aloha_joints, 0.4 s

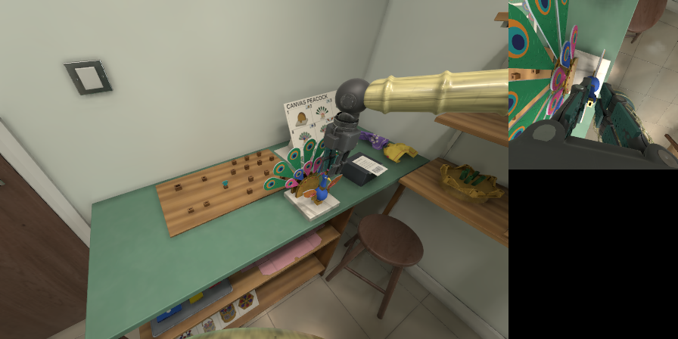R joints 135 50 49 115 -66 -75 111, 657 -253 182, 0 0 -100, -86 -51 0, 19. Torso joints 497. Base. Head 0 39. Camera 136 -1 596, 78 0 -63, 0 -100 0
[2.354, 0.866, 0.848, 2.002, -1.157, -1.314, 1.935, 0.17, 0.497, 0.000, 0.000, 0.000, -0.002, 0.679]

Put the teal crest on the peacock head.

[2.365, 0.865, 0.869, 1.992, -1.138, -1.341, 1.932, 0.17, 0.497, 0.000, 0.000, 0.000, -0.002, 0.679]
